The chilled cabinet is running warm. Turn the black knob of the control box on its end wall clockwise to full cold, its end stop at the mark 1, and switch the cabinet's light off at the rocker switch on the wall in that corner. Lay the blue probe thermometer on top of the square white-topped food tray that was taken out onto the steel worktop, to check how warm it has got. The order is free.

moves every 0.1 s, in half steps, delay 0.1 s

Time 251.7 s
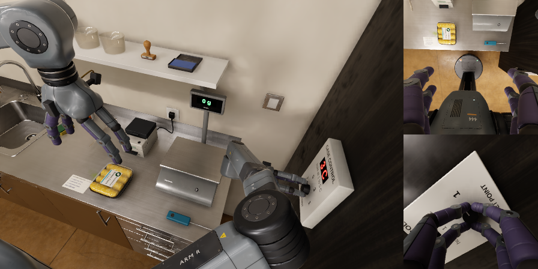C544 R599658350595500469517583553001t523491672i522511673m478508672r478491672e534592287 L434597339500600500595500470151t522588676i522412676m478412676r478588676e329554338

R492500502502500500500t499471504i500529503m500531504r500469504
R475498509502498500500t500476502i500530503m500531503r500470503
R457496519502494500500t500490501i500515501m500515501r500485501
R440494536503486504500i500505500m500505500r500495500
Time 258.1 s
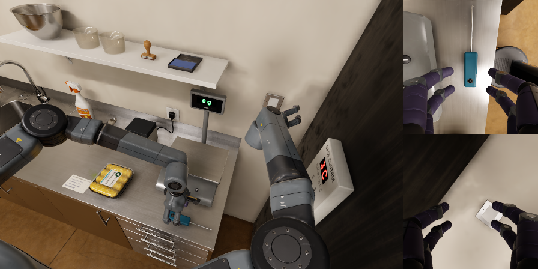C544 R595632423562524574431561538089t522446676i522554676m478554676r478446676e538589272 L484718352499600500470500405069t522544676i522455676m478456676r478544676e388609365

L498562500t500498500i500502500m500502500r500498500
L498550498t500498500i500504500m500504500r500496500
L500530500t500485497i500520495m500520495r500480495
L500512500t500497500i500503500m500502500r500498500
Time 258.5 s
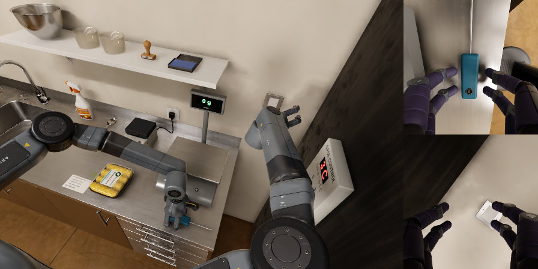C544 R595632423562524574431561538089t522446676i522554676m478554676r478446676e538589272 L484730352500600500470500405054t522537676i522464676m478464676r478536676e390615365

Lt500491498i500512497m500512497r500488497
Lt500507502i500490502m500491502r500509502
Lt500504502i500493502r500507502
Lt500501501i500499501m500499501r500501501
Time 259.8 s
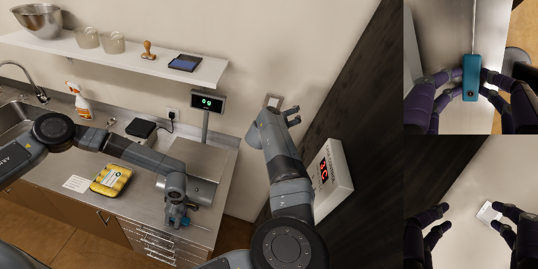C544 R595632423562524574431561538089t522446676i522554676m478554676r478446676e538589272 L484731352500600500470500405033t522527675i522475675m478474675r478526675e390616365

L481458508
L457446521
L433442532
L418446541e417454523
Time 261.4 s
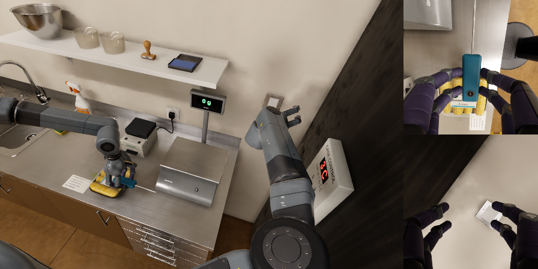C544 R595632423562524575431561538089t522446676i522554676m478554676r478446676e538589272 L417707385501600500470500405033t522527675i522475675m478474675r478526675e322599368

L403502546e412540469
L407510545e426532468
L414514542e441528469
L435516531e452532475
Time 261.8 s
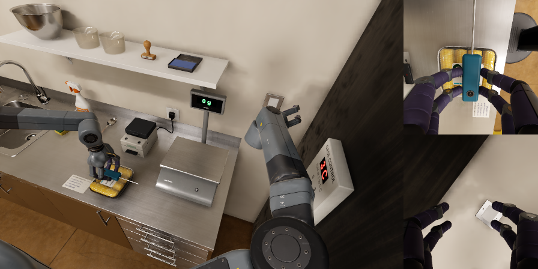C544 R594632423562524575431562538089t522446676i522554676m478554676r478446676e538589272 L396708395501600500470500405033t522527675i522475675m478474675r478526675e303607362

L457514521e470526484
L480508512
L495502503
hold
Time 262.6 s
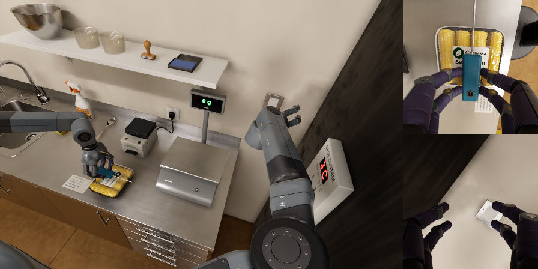C544 R594632423562524575431561538089t522446676i522554676m478554676r478446676e538589272 L388713399500600500470500405033t522527675i522475675m478474675r478526675e296612358

L500522500
L500516498
L502510498
hold
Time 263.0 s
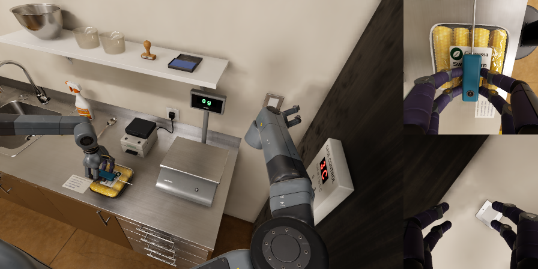C544 R595632423562524574431561538089t522446676i522554676m478554676r478446676e538589272 L388718399500600500470500405033t522527675i522475675m478474675r478526675e297614359

L500500500
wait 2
Lt500491497i500514495m500514495r500486495
Lt500497499i500505499m500505499r500495499
Lt500501500i500499500m500499500r500501500
Lt500502500i500498500m500498500r500502500
Lt500503500i500497500m500497500r500503500
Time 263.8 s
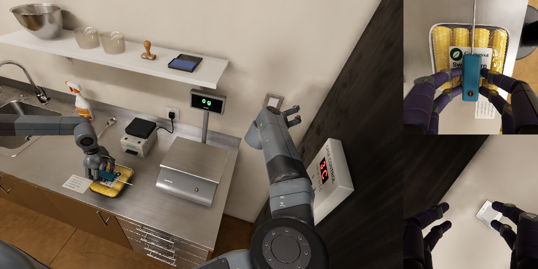C544 R595632423562524574431561538089t522446676i522554676m478554676r478446676e538589272 L388718399500600500470500405036t522528675i522474675m478473675r478527676e297614359

Lt500504500i500496500m500496500r500504500
Lt500512500i500487500m500487500r500513500
Lt500512500i500486500m500487500r500513500
hold
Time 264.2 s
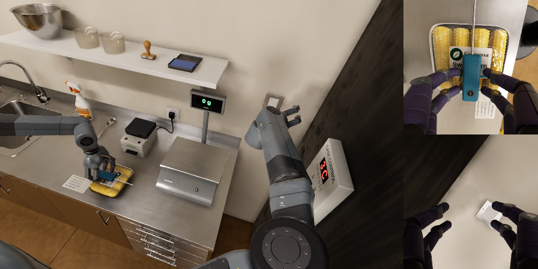C544 R595632423562524574431561538089t522446676i522554676m478554676r478446676e538589272 L388718399500600500470500405052t522537675i522466675m478465676r478535676e297614359

Li500494500m500495500
hold
hold
L500498500
L500482500
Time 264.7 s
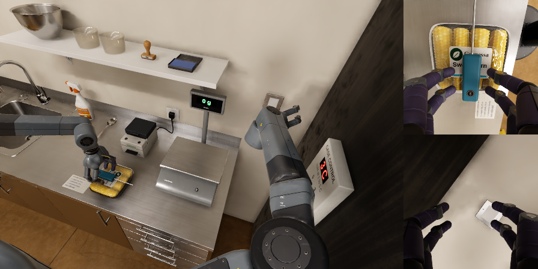C544 R595632423562524574431561538089t522446676i522554676m478554676r478446676e538589272 L388718399500600500470500405066t522542675i522457675m478458675r478542676e297614359

L500462500
L500440500
L500426498e492476489
L500418500e494472489
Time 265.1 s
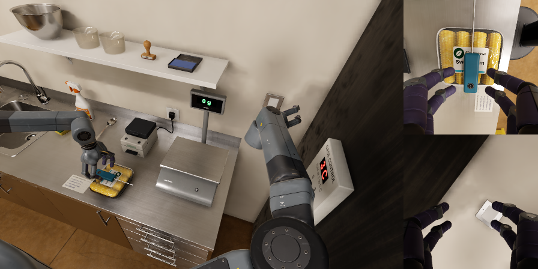C544 R595632423562524574431561538089t522446676i522554676m478554676r478446676e538589272 L388708399500600500470500405066t522542675i522457675m478458675r478542676e295613357

L500424500
L500442500
L500460500
L500480500
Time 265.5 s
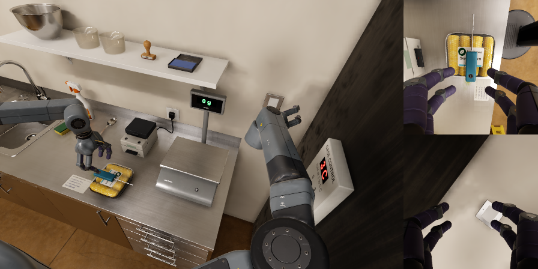C544 R595632423562524575431561538089t522446676i522554676m478554676r478446676e538589272 L388693399500600500470500405066t522542675i522457675m478458675r478542676e293608355

hold
hold
hold
hold
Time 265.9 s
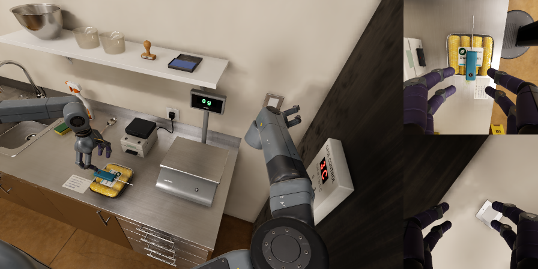C544 R595632423562524574431561538089t522446676i522554676m478554676r478446676e538589272 L388692399500600500470500405066t522542675i522457675m478458675r478542676e293607355

hold
hold
hold
hold
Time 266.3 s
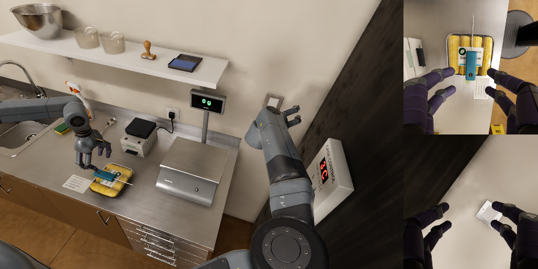C544 R595632423562524575431561538089t522446676i522554676m478554676r478446676e538589272 L388692399500600500470500405066t522542675i522457675m478458675r478542676e293607355

done
